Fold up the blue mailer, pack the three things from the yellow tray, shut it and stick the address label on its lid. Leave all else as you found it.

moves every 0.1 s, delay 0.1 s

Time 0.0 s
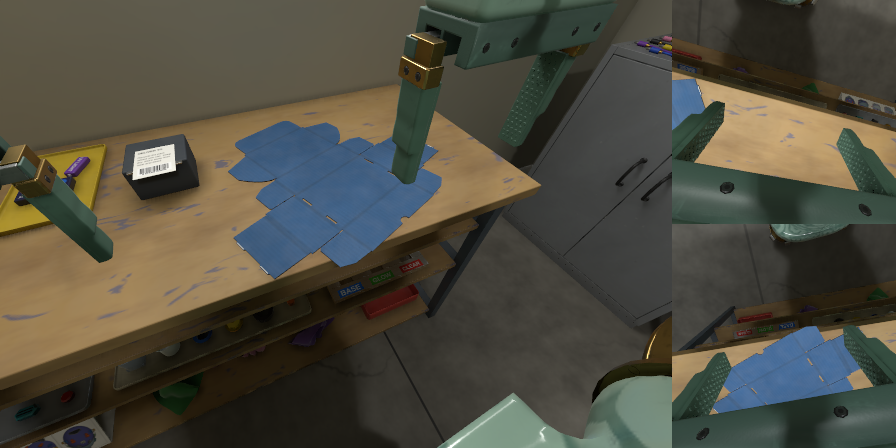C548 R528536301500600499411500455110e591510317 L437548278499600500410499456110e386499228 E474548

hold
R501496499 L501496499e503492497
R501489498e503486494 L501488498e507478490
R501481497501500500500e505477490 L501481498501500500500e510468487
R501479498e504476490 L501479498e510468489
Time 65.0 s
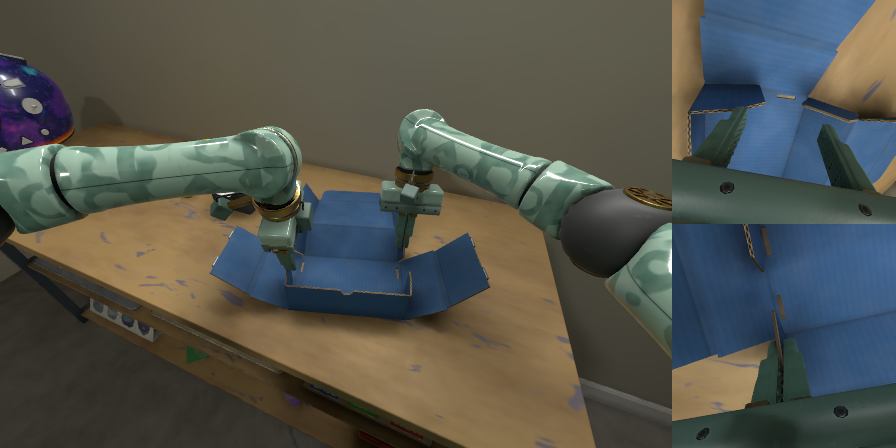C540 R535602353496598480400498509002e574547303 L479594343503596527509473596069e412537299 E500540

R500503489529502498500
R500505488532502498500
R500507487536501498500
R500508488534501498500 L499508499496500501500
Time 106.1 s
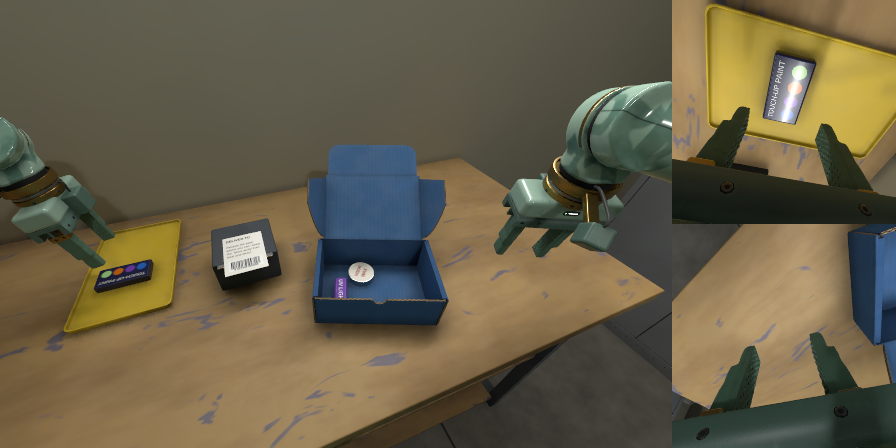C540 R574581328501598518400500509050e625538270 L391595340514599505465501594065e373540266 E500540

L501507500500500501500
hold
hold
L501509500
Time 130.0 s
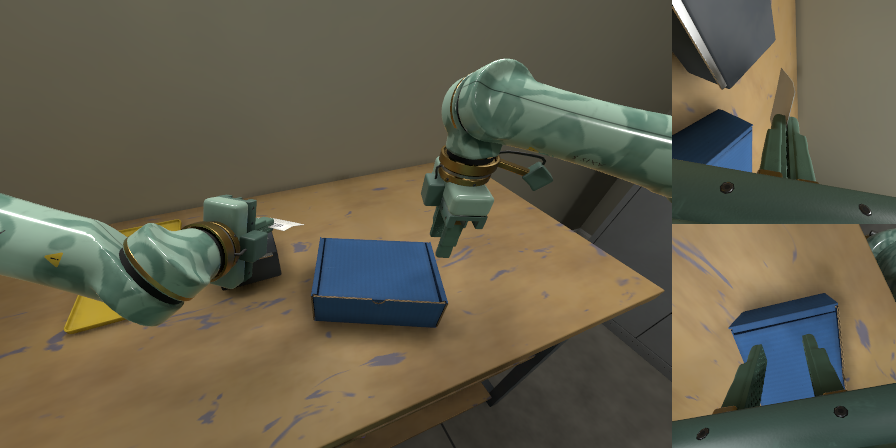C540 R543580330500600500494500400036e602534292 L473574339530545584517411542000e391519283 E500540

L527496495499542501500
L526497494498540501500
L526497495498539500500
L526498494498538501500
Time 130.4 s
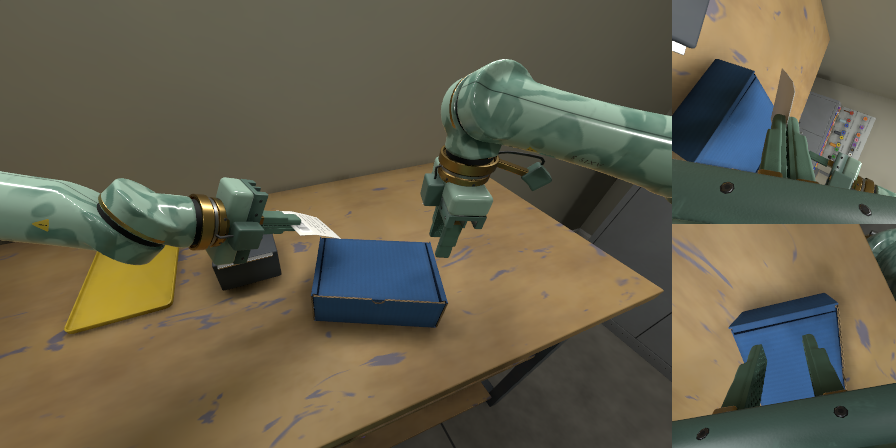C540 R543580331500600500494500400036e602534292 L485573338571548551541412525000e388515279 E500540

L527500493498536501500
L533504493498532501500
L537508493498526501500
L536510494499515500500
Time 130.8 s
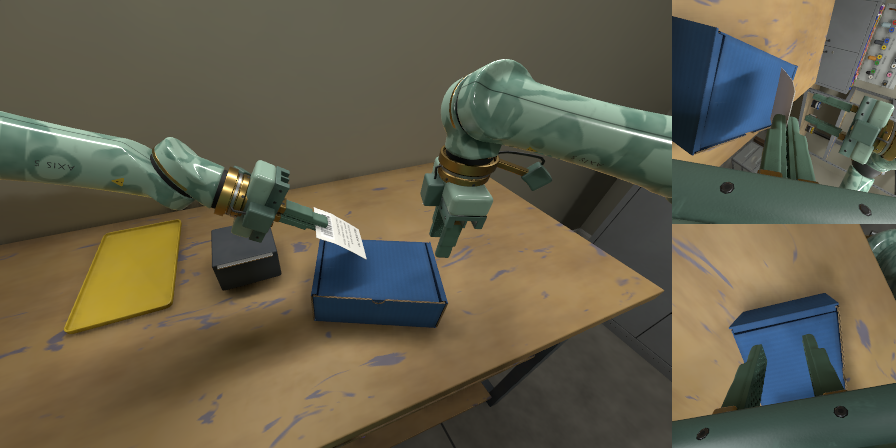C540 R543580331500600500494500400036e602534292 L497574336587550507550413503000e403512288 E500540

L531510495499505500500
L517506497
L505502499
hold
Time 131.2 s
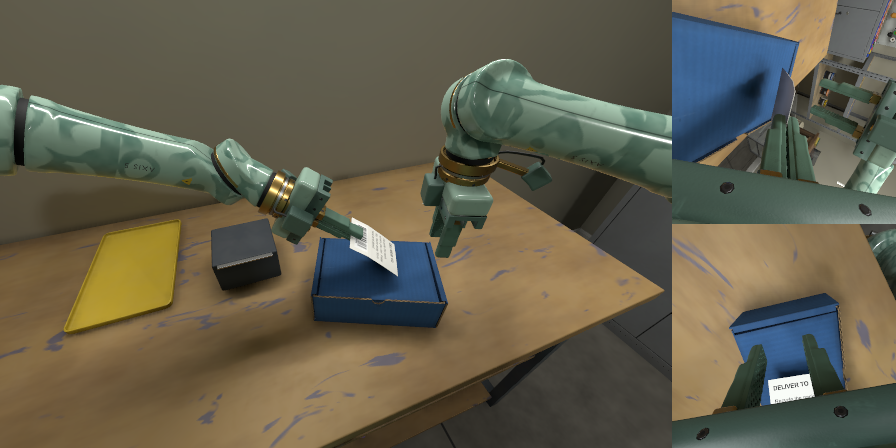C540 R542580331500600500494500400036e602534292 L510578334586550494550414497000e414516295 E500540

hold
L504506499
L507512498
L505515499
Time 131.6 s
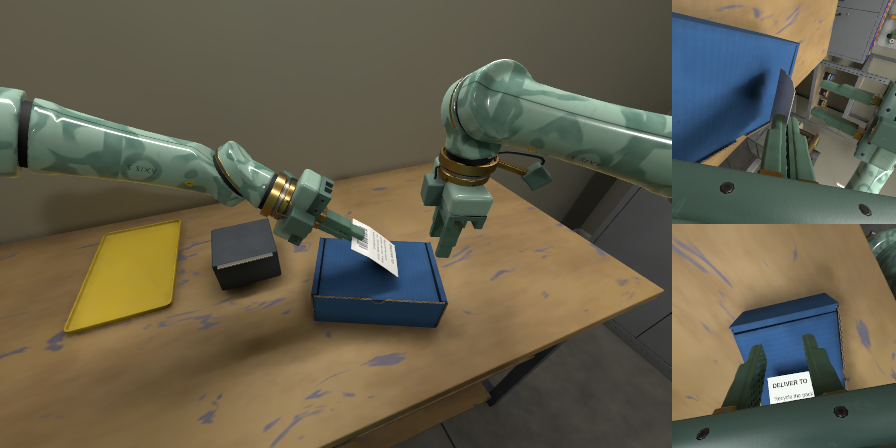C540 R543580331500600500494500400036e602534292 L510579334586550494550413497000e414517296 E500540

R498500499 L502516499
R487503500 L499517500
R475508501 L497517500
R465513502 L495516500
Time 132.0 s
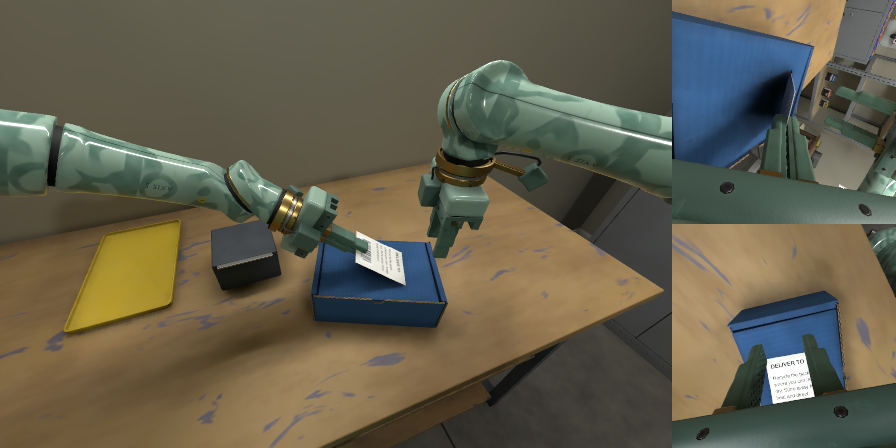C540 R540581331500600500494500400036e600535293 L512586334586550494550413497000e415522298 E500540

R461516502 L496513500
R471522501e477517511 L498508500
R485527500
R495523499
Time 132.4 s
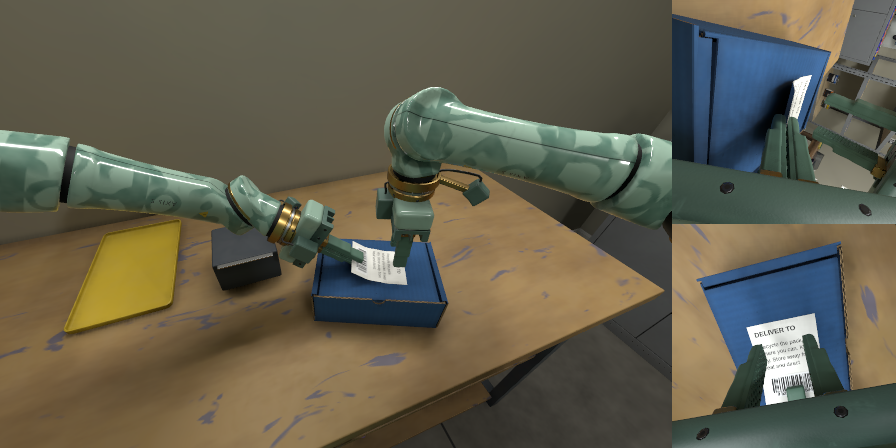C540 R526588332501600500494500400036e589539298 L510592334586550494550413497000e415527298 E500540

R499515499 L500499499500500500510
R500507499 L500499499500500500508
hold
hold
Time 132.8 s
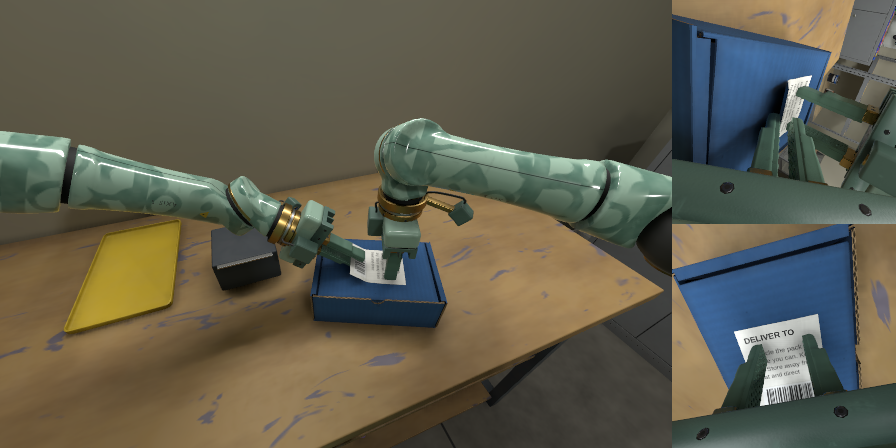C540 R524595332500600501494501400036e588544299 L510592334586550494550413497010e415527298 E500540

L500499499500500500504
L500496499
L498492500
L488489501
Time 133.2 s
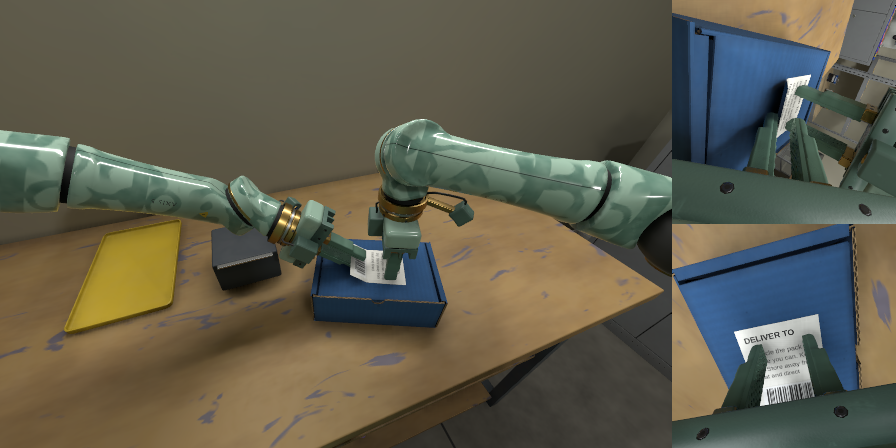C540 R524595332500600501494501400036e588544299 L510592334586550494550413497014e415526298 E500540

L477486501499499500506
L470484501495492502500
R501501500 L468484501490484505507
R501491500 L471486500484475508500e485465479
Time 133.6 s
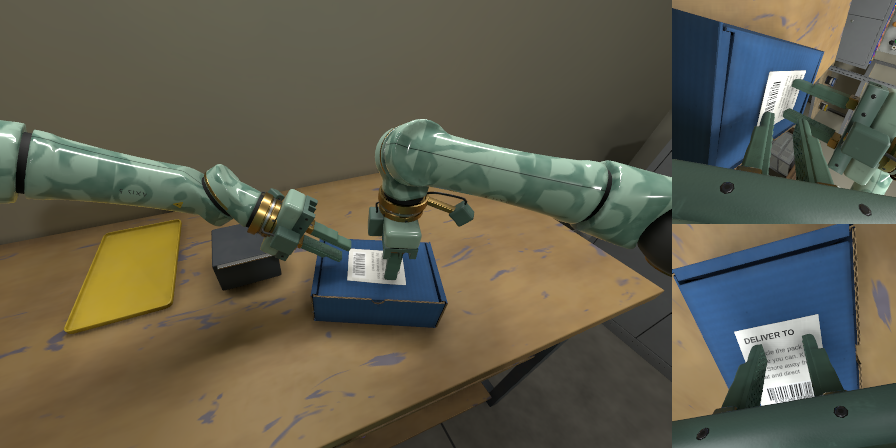C540 R524595332500600501494501400036e588544299 L502586334586551497551414502020e408521294 E500540

R499481500 L476489499480470509508e496459479
R489481499 L480491497481472509500e507458481
R478489500 L482494497483475508500e508466483
R473494502 L482494499485477508507e503475485
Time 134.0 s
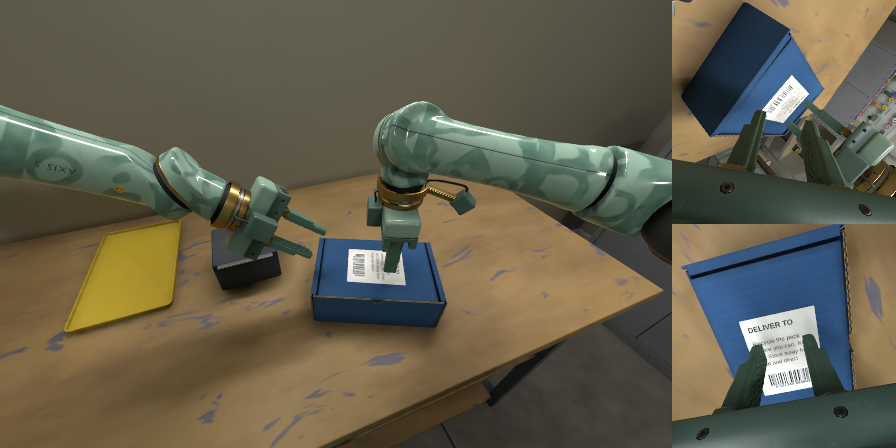C540 R522590332500600500494500400036e586540300 L490581334577562515551426545035e405504285 E500540

R478502501 L482494498485478508500e500482487
R484510500 L484494497485478507500e500485488
R488515500 L484495496485477507507e502485488
R493515500 L480493496482472509500e504483487
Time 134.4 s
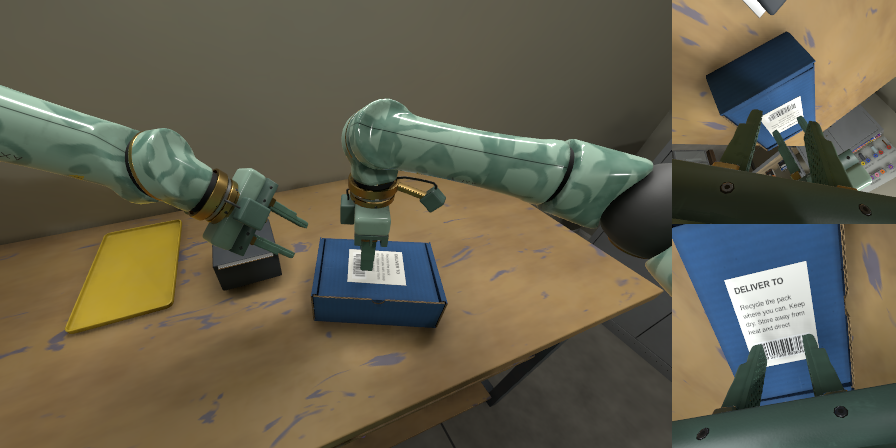C540 R513591333500600500494500400036e578540302 L483578333563574524537445574042e405496279 E500540

R498512499 L476491494479468510507e507482487
R500507499 L475489494479467510500e509483488
R500500499 L476490494479468510504e510486491
R500489499 L481493494483474508500e506493496
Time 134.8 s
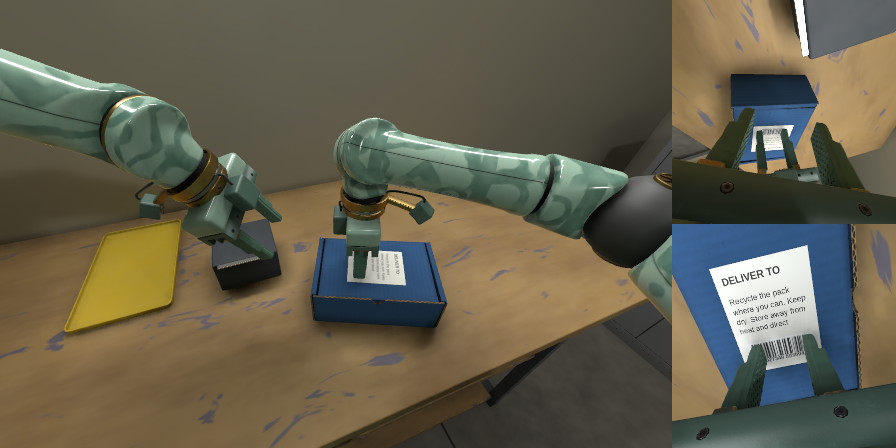C540 R511595333500600501494501400036e576543303 L473574331541588524504473596056e407489274 E500540

R504475499500501501504 L487494495488481506500e501499500
R519469496501503503500 L493496496493490503500e499501501
R537472492502505505506 Le500501501
R552478490504507507500
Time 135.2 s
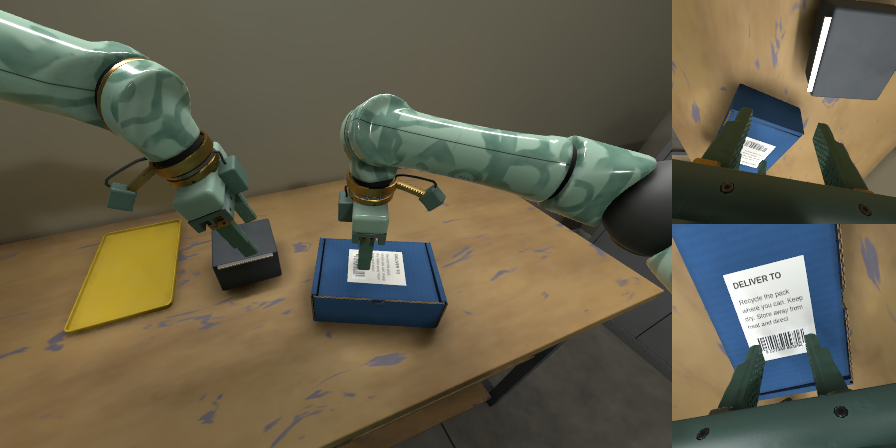C540 R514587332498600501492501400040e581538301 L467572329527595516477490597060e409487272 E500540

R559483488504508508505
R561484487504509508500 L500499499
R562485487504509508506
R562485488504509509500
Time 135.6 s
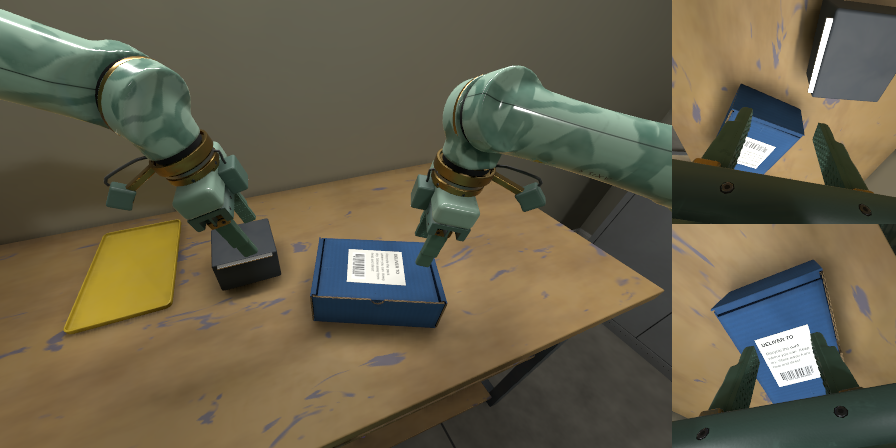C540 R538579327487599509480506402051e607537289 L467572329527595516477491597060e408487272 E500540

R560486488504508508503
R550489490503507506500
R538491492503505505500
R521495496
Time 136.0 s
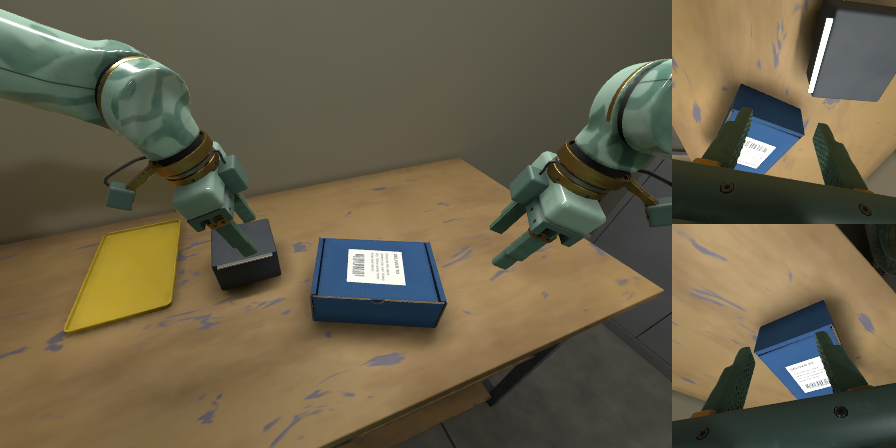C540 R562573323477596517467509406060e626539267 L467572329527595516477491597060e408487272 E500540

R507498498500501500500
hold
hold
hold
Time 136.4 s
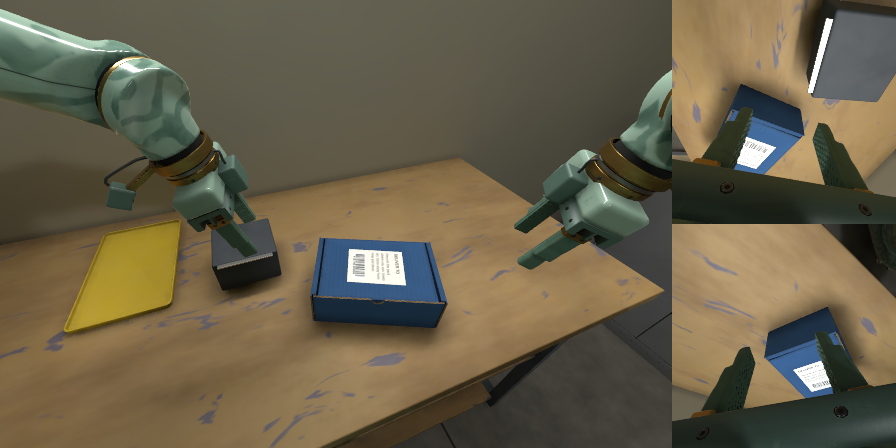C540 R568571321476595519465510407060e630539262 L467572329527595516477491597060e408487272 E500540

hold
hold
hold
hold
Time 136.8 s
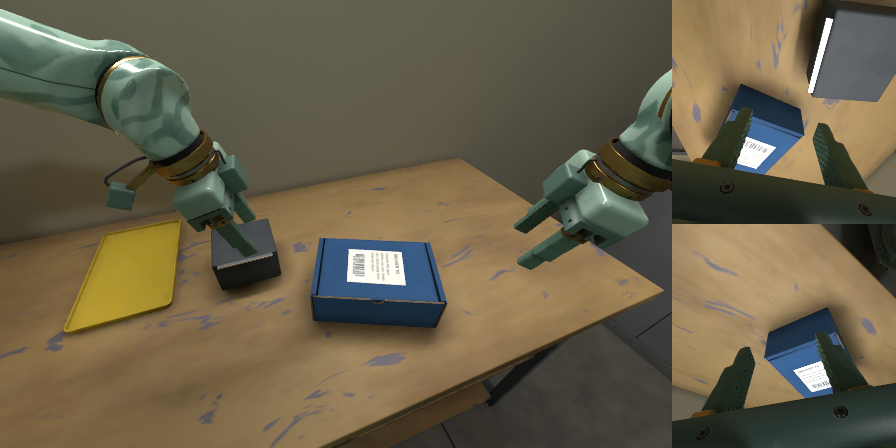C540 R568571321476595519465510407060e630539262 L467572329527595516477491597060e408487272 E500540

hold
hold
hold
hold
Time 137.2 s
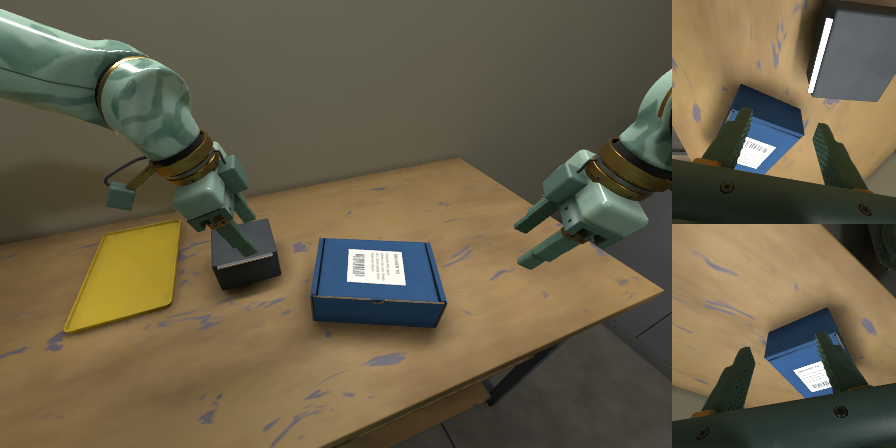C540 R568571321476595519465510407060e630539262 L467572329527595516477491597060e408487272 E500540

done
